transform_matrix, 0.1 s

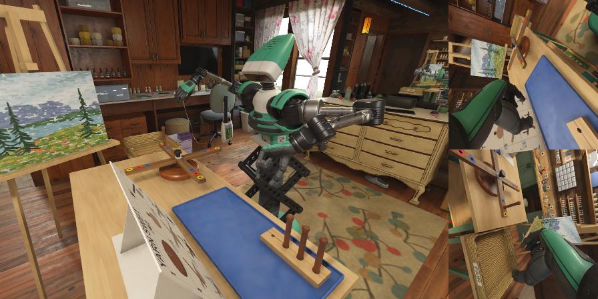R 438 -391 279, 37 -34 -87, 69 72 1, 53, tips 15 13 124, 21 80 126, 4 81 125, -12 81 122, -27 83 109. L 367 513 187, 51 18 -84, -34 94 0, 23, tips 15 -20 124, 15 -73 125, 7 -43 74, -10 -40 66, -21 -39 60. Base. Camera 707 1015 536, -34 -86 -39, -93 37 1
right matrix: -0.622 0.692 0.367 0.438 0.602 0.722 -0.342 -0.391 -0.502 0.008 -0.865 0.279; gripper: 0.053; thumb: 0.015 0.013 0.124; index: 0.021 0.080 0.126; middle: 0.004 0.081 0.125; ring: -0.012 0.081 0.122; little: -0.027 0.083 0.109
left matrix: -0.790 -0.338 0.512 0.367 -0.283 0.941 0.184 0.513 -0.544 0.000 -0.839 0.187; gripper: 0.023; thumb: 0.015 -0.020 0.124; index: 0.015 -0.073 0.125; middle: 0.007 -0.043 0.074; ring: -0.010 -0.040 0.066; little: -0.021 -0.039 0.060
base: 0.000 0.000 0.000

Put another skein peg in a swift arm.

right matrix: -0.622 0.692 0.366 0.438 0.601 0.722 -0.343 -0.391 -0.502 0.007 -0.865 0.279; thumb: 0.015 0.012 0.124; little: -0.027 0.082 0.109
left matrix: -0.762 -0.419 0.493 0.346 -0.351 0.908 0.228 0.565 -0.544 0.000 -0.839 0.184; thumb: 0.015 -0.021 0.124; index: 0.014 -0.073 0.125; middle: 0.006 -0.043 0.073; ring: -0.010 -0.040 0.065
